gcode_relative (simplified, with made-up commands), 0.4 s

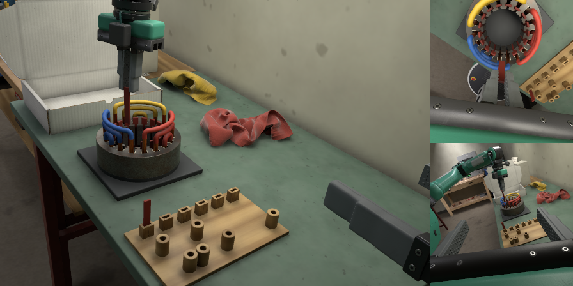R 467 -245 317, 16 99 -7, 98 -16 -12, 110. L 539 299 199, -9 -5 -99, 45 -90 1, 11. Camera 170 -353 496, 59 64 -48, 76 -64 9

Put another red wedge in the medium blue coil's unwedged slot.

T1 G91 G1 X0.3 Y-0.2 Z-0.1
T2 G91 G1 X-4.7 Y-0.4 Z-38.1 A0.2 B0.2 C0.7 S0.0
